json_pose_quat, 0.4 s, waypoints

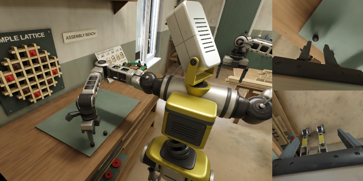R 376 -142 296, 0 0 -100, 0 -100 0, 110. L -207 398 76, 1 0 -100, 87 49 1, 36. Base. Camera -567 -20 632, 78 40 -49, 47 -88 3
{"right": {"position": [0.376, -0.142, 0.296], "rotation": [0.000, 1.000, 0.000, 0.001], "gripper": 0.110}, "left": {"position": [-0.207, 0.398, 0.076], "rotation": [0.003, 0.503, 0.864, 0.002], "gripper": 0.036}, "base": [0.000, 0.000, 0.000]}

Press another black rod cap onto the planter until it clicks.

{"right": {"position": [0.378, -0.142, 0.295], "rotation": [0.000, 1.000, 0.000, 0.000]}, "left": {"position": [-0.205, 0.398, 0.077], "rotation": [0.002, 0.503, 0.864, 0.001]}, "base": [-0.014, 0.000, 0.000]}
